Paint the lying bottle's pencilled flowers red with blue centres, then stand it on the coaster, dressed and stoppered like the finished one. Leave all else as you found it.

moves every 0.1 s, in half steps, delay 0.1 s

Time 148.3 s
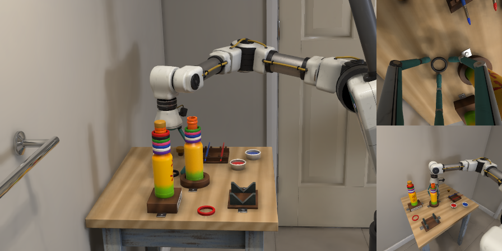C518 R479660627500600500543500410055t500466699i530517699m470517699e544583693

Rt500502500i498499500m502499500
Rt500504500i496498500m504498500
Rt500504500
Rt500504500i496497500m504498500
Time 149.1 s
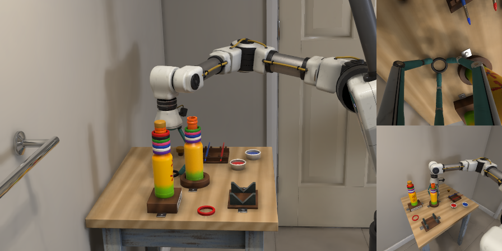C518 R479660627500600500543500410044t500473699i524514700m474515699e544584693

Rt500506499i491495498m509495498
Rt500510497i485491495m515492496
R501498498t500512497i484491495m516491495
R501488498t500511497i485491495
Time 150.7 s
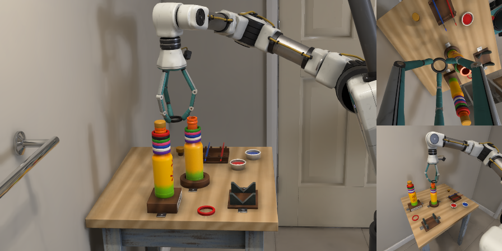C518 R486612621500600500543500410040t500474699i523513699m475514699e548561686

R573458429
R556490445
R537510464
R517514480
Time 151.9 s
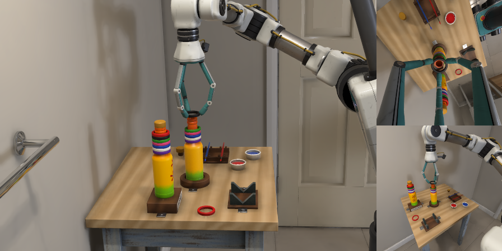C518 R498608610500600500543500410040t500474699i523513699m475514699e549555683

R503538497
R503542497
R501536498e495520509
R501526498e498514509
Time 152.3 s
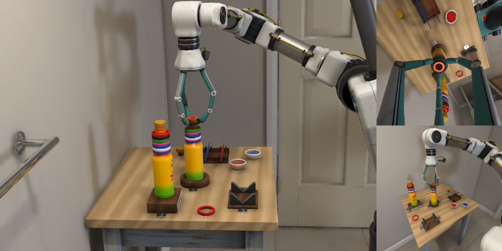C518 R498614610500600500543500410040t500474699i523513699m475514699e548558685

Re500506506
hold
R503498497
hold
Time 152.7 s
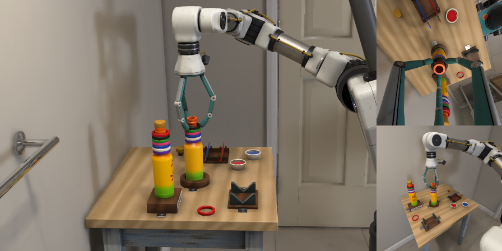C518 R498617611500600500543500410040t500474699i523513699m475514699e548559685

hold
hold
Rt500505499i493495498m508496498
Rt500501500i500500501m500500501
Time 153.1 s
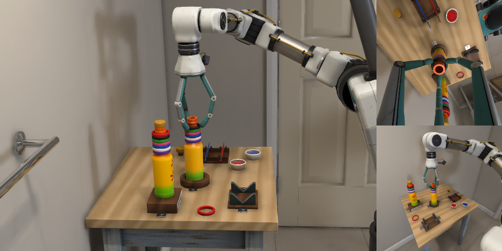C518 R498617611500600500543500410041t500474699i523513699m475514699e548559685

R501496498t500499500i501501500m499500500
Rt500498500i501501500m499501500
Ri501501499m498501499
Rt500497500i502501500
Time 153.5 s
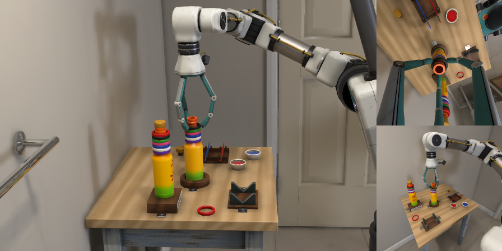C518 R498617611500600500543500410045t500472699i525515700m474515700e548559685

R503498497t500493500i506503500m494503500
Rt500493500i506503500m496502500
Rt500495500
hold
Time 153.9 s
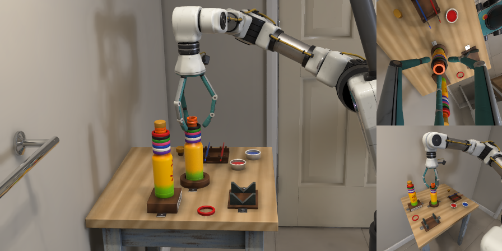C518 R498617611500600500543500410058t500465699i530518699m469518699e548559685

R501492498
R501480498
R502458494
R503428484
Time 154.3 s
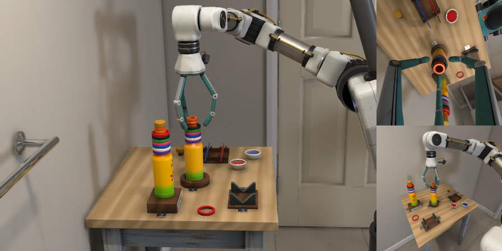C518 R498615611500600500543500410059t500464699i531518699m469518699e548559685

R507416458
R512420420e488454428
R518460388e481466419
R519514375e471488418
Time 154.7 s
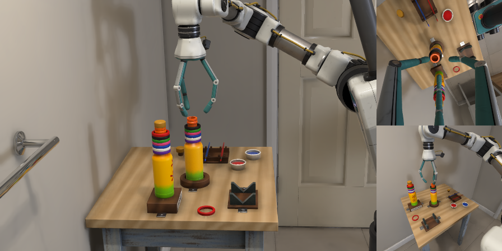C518 R499604604500600500543500410059t500464699i531518699m469518699e548553680

R519566381e464514431
R517604393
R514622403
R515628407e459554450
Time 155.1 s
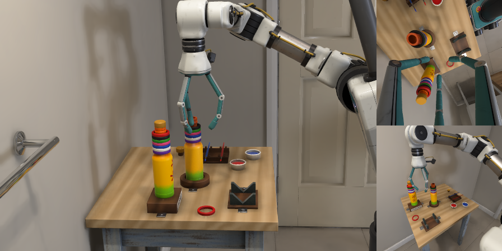C518 R501614585501600501543501410059t500464699i531518699m469518699e543553667

R517630408e461554447
R517630408e462556440
R514626414e464562441
R512618426e468562448
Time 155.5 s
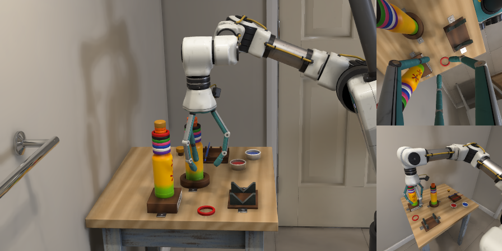C518 R504635571501600501543501410059t500464699i531518699m469518699e536560657

R511598445e478548462
R508572467e484538478
R505544486499500502500
R502524494
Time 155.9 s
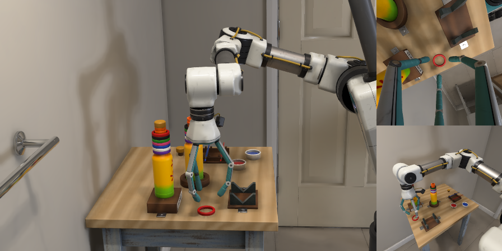C518 R505650562501600501543500410059t500464699i531518699m469518699e532568650

hold
hold
hold
hold
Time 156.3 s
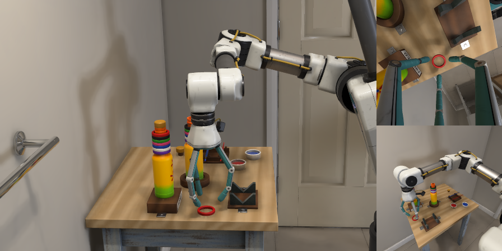C518 R505652562500600500543500410059t500464699i531518699m469518699e532570650

R501506498t500502500i498498500m502499500
R501516498t500506499i492495499m508496499
R500530497t500501500i498499500m502499500
R500538497i501501501m499501501
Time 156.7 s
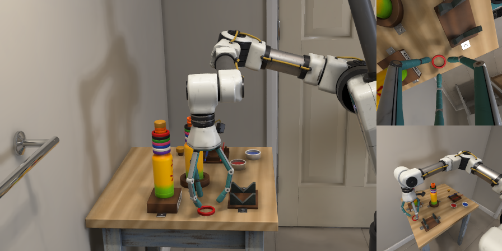C518 R505654562500600500543500410049t500468699i526515699m473515699e531571650

R500538497i504502501
R501530498i502501500
R501518498
hold
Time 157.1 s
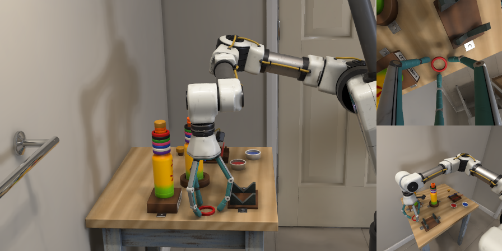C518 R505659562500600500543500410055t500466699i530517700m471517700e531574649

hold
hold
Rt500504500i496498500m504497500
hold
